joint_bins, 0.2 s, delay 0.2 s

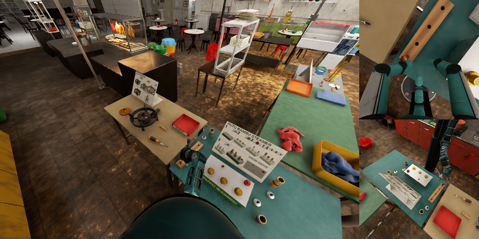R joints 14 6 90 43 -69 99, 510 -27 156, 28 -3 -96, -54 -83 -14, 37, tips 0 -27 152, 23 13 153, -23 13 153. Torso joints 835. Base. Camera 110 5 971, 69 4 -72, 6 -100 0

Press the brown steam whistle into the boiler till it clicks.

123 131 115 130 135 119 64 128 128 128 128 128 128 128 128 128 128 128 128 128
